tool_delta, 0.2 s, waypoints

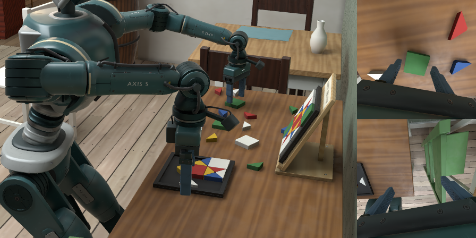R 33 597 1043, 0 100 0, -9 0 -100, 110. L 225 783 1939, 1 100 0, -61 0 -79, 69. Base. Camera 818, 1 41 91, 100 -2 0

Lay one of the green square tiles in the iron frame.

R500500500 L500500511 B500500500
